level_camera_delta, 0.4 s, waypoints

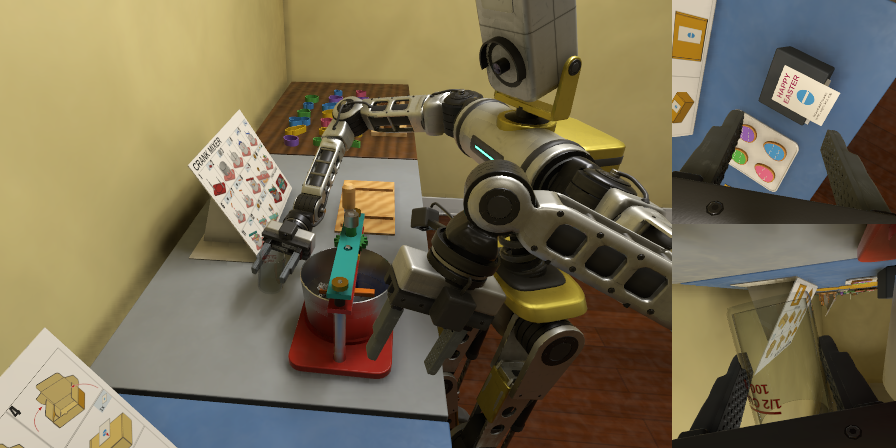R -139 599 800, -35 24 -91, 94 14 -33, 54. L 78 402 382, -36 93 -7, 93 37 4, 64. Base. Camera 705, 0 52 86, 100 0 0

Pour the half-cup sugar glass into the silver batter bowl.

R500535505494527488490 L501500499501501500500 B500500500
